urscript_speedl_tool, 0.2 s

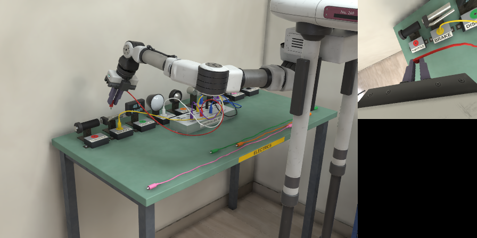R -244 541 1553, -40 90 15, 80 27 53, 12. Base. Camera 732, 0 37 93, 100 -1 0

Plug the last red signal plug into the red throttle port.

speedl(in_tool([0.111, -0.133, 0.153, -0.48, 0.60, -0.33]), a=5)
rq_move(255)
set_base([0.000, 0.000, 0.00])
